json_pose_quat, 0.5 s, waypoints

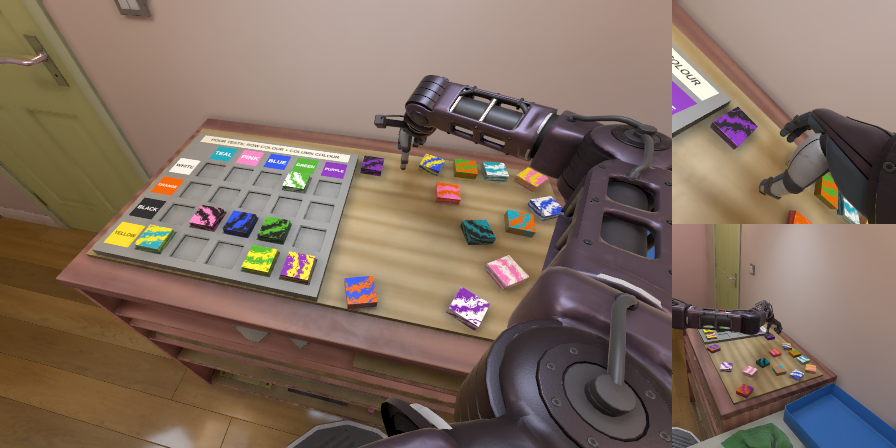R 520 -470 960, -1 0 -100, 77 -64 -1, 61, tips 13 2 104, 20 76 105, 5 76 105, -8 34 55, -18 33 50. Base. Head -31 50. Camera 117 -44 1378, 56 -33 -76, -52 -86 0
{"arm": {"position": [0.520, -0.470, 0.960], "rotation": [0.003, -0.904, -0.427, 0.001], "gripper": 0.061, "thumb": [0.013, 0.002, 0.104], "index": [0.020, 0.076, 0.105], "middle": [0.005, 0.076, 0.105], "ring": [-0.008, 0.034, 0.055], "little": [-0.018, 0.033, 0.050]}, "base": [0.000, 0.000, 0.000], "head": [-0.545, 0.864]}

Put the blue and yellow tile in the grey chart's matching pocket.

{"arm": {"position": [0.510, -0.561, 0.941], "rotation": [-0.001, -0.964, -0.266, 0.000], "ring": [-0.009, 0.034, 0.054], "little": [-0.018, 0.032, 0.050]}, "head": [-0.544, 0.864]}
